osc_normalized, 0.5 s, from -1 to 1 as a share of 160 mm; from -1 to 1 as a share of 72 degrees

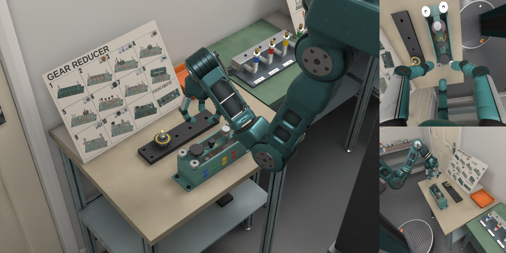R 419 -23 231, 0 0 -100, -66 75 0, 42, tips 0 -30 152, 25 14 153, -25 14 152. Base. Camera -276 776 1243, 48 -52 -71, -74 -67 -1

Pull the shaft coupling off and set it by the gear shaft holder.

[0.000, -0.005, 0.002, 0.000, 0.000, 0.000, 0.43, 0.000, 0.000, 0.000, 0.000, 0.000, 0.000, 0.000, 0.000, 0.000, 0.097, -0.011, -0.192]
